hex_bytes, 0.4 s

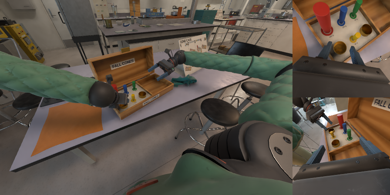R 49 321 562, -84 36 -40, -43 0 90, 110. L -135 375 379, 7 76 64, 99 0 -11, 58. Base. Head -29 43. Camera 463, 0 68 73, 100 0 0

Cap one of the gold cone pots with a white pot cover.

8047FC80080080080000088D56A5E473D5AB91884F800800800800800
